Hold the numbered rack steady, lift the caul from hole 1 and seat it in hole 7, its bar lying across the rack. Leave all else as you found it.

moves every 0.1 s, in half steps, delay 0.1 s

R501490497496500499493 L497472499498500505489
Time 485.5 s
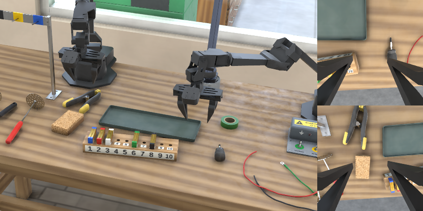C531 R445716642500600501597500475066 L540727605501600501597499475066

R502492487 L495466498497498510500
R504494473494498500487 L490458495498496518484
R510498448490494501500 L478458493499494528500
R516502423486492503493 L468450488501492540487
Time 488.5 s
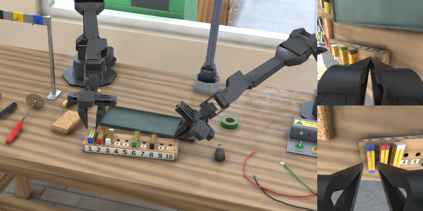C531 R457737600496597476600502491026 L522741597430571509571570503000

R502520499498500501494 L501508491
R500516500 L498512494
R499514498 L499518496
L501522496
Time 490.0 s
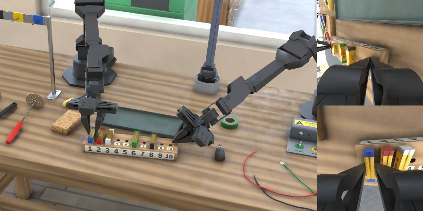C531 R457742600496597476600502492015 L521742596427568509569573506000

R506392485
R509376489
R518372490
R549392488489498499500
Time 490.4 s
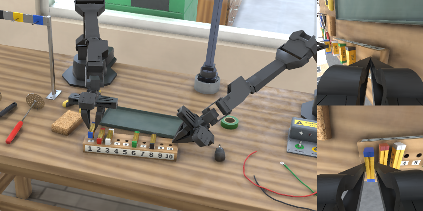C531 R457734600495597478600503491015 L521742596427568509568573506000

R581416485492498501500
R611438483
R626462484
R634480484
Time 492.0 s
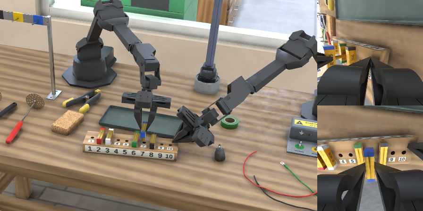C531 R499732596495597476600503491015 L521742596427568509568573506000

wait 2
R506492498497500497500
R508494499499500496500
R508496499498500494500
R508498499
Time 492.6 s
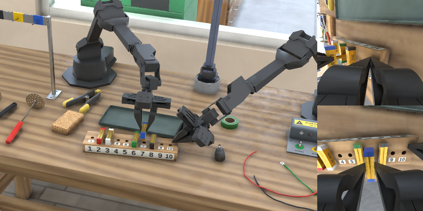C531 R499733596495597476600503491015 L521742596427568509568573506000

R506498498
R503500497499500498500
R503504497500500500500
R504508499
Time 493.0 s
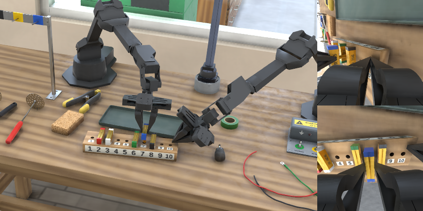C531 R499735596496597477600502491015 L521742596427568509568573506000

R506502498500500500500
hold
R506490498
hold
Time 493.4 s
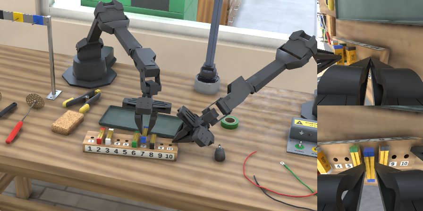C531 R499737596495597478600503491015 L521742596427568509568573506000

hold
R505492496
R503500497
R503508497
R503512497
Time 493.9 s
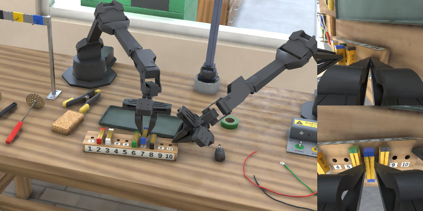C531 R499738596495597478600503491015 L521742596427568509568573506000

R501516496497500499500
R501516496
R501514497498500501500
R501512497
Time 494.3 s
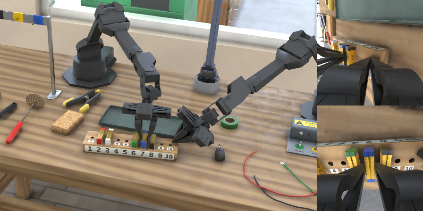C531 R499742596495598478600503492015 L521742596427568509568573506000

hold
hold
R501494496497500499510
R500484494496500499506
R500480494
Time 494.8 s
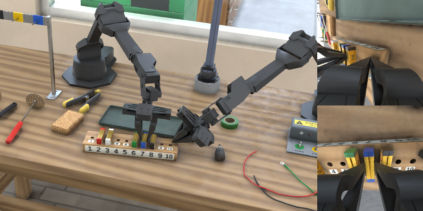C531 R499742596495597478600503492019 L521742596427568509568573506000

R502474495
R506450492495500498500
R507420489492500494500 L506514500
R506394494 L501474497498500501500
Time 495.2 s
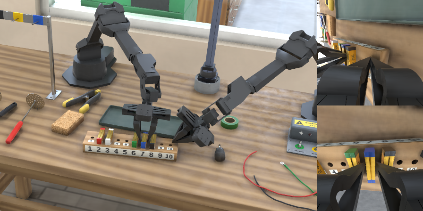C531 R499742596494598479600504492021 L521742596427568509568573506000

R501376504 L502430495496500506540
R491358524490498495500 L521390495494500506540
R485352541490498495540 L544358493494502508540
R478362554492498494540 L559342493492500509540
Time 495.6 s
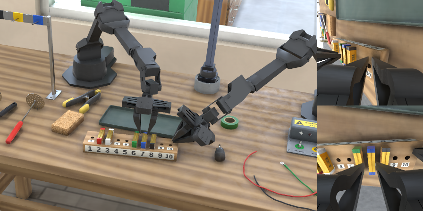C531 R498732598494598480600504492021 L523739596428569510570571507015

R478384558492500496540 L563348491493500511540
R481406549492500496535 L552374493492500509538
R486424539 L542400492
R491438524 L527420493
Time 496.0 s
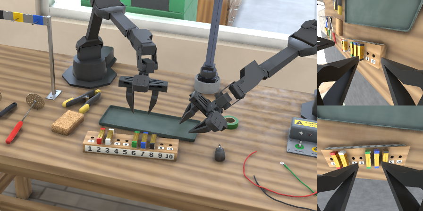C531 R495721605494598480600504492049 L531726595428568509569572506046

hold
hold
hold
hold
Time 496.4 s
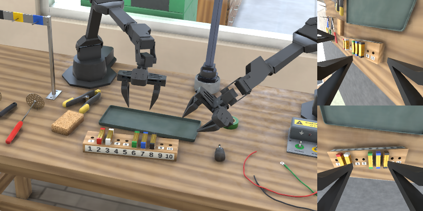C531 R494719607494598480600504492066 L534723594428569509569572506066

hold
hold
hold
hold
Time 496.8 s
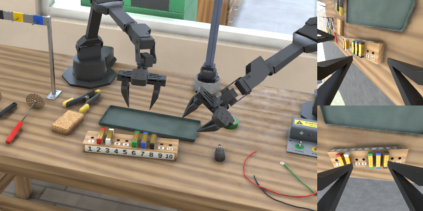C531 R494719607494598480600504492066 L534723594428569509569572506066

hold
hold
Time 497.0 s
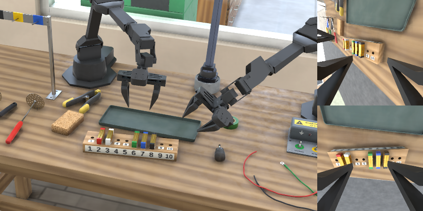C531 R494719607494598480600504492066 L534723594428569509569572506066

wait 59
R501458502
hold
hold
hold
hold
hold
hold
hold
hold
hold
hold
hold
hold
hold
hold
hold
hold
hold
hold
hold
hold
hold
hold
hold
hold
hold
hold
hold
hold
hold
L499448498
hold
hold
hold
hold
hold
hold
hold
hold
hold
hold
hold
hold
hold
hold
hold
hold
hold
hold
hold
hold
hold
hold
hold
hold
hold
hold
hold
hold
hold
hold
hold
hold
hold
hold
hold
hold
hold
hold
hold
hold
hold
hold
hold
hold
hold
hold
hold
hold
hold
hold
hold
hold
hold
done
